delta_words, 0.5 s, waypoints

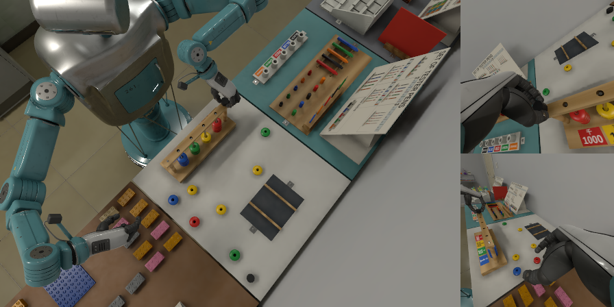R -284 809 67, 7 82 57, 99 0 -12, 28, tips 15 17 124, 15 77 126, 6 43 74. L -13 875 468, 0 100 0, -93 0 36, 19, tips 15 -29 124, 21 -62 125, 4 -65 126. Base. Camera 1882, 1 95 31, 100 -1 0

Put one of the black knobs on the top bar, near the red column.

R right 1 away 1 open 1t500500500i500500500m500500500 L down 5 close 15t500488497i500506498m500507498 B500500500
